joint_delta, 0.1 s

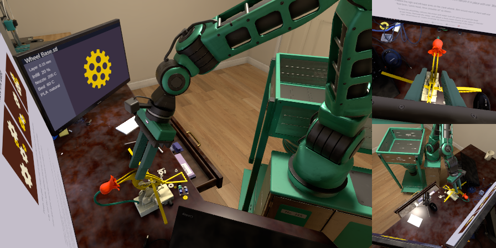R joints 34 16 -47 117 -31 25 164, 525 -581 178, 34 -30 -89, -66 -75 0, 37. Camera 879 -319 651, -76 -25 -61, -31 95 -1

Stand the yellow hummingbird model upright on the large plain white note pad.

R509514504505491483496498
